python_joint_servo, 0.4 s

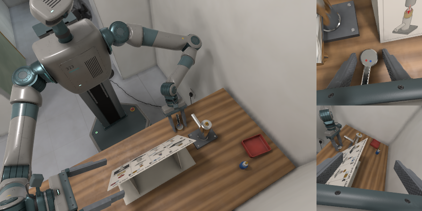R joints 73 33 -30 83 -74 88 -52, 693 -136 445, 12 88 -47, 96 2 28, 128. L joints 47 60 -69 130 -142 74 59, 547 275 21, 49 -9 -87, -18 -98 0, 64. Torso joints 725. Base. Camera 905 -41 1078, -45 25 -86, 59 81 -8
right.servo_j([1.273, 0.575, -0.515, 1.449, -1.295, 1.535, -0.910])
right.gripper.move(0.128)
left.servo_j([0.812, 1.043, -1.197, 2.267, -2.482, 1.286, 1.034])
left.gripper.move(0.064)
torso.move(0.725)
base.move(0.000, 0.000, 0.000)

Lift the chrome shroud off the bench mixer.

left.servo_j([0.971, 1.049, -1.128, 2.370, -2.311, 1.477, 1.107])
left.gripper.move(0.078)
